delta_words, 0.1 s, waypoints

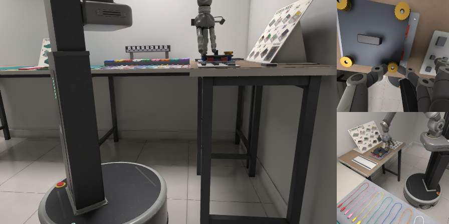R 180 -5 1181, 0 100 0, 0 0 -100, 22, tips 0 -25 175, 30 111 168, 0 21 177, -30 111 167. Base. Camera 909, -1 26 97, 100 2 0

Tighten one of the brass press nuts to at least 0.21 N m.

R right 2 cw 25 close 15t500522491i500487508m500468485r500487508 B500500500
